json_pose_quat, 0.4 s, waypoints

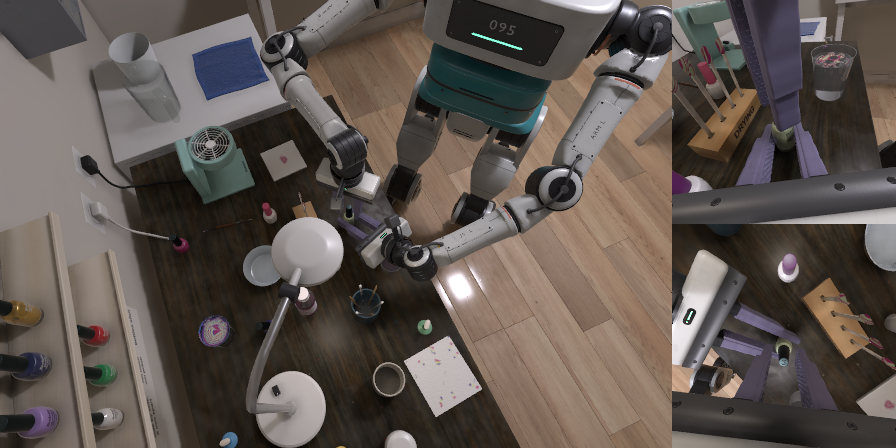R 470 -163 80, 0 0 -100, 6 -100 0, 34. L 468 -168 21, -30 -81 -50, -94 34 0, 27. Base. Camera 858 41 994, -34 -21 -91, -46 89 -4
{"right": {"position": [0.470, -0.163, 0.080], "rotation": [0.001, -1.000, -0.031, 0.000], "gripper": 0.034}, "left": {"position": [0.468, -0.168, 0.021], "rotation": [0.411, 0.496, -0.709, 0.287], "gripper": 0.027}, "base": [0.000, 0.000, 0.000]}

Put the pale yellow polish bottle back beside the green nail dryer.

{"right": {"position": [0.466, -0.166, 0.133], "rotation": [0.009, -0.996, -0.079, -0.039]}, "left": {"rotation": [0.410, 0.499, -0.708, 0.286], "gripper": 0.050}}
